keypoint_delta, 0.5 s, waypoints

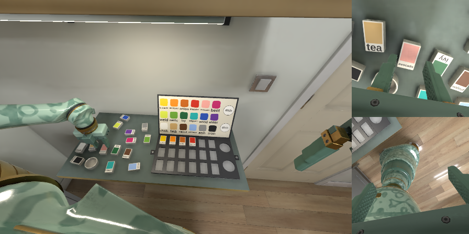R 274 220 77, 0 100 0, 91 0 -41, 110. L -335 517 324, 0 100 0, 100 0 4, 41. Base. Head 24 46. Camera 566, 0 72 69, 100 0 0

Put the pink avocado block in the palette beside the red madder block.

R500500500 L497528499499500498499500502 B500500500 E499500
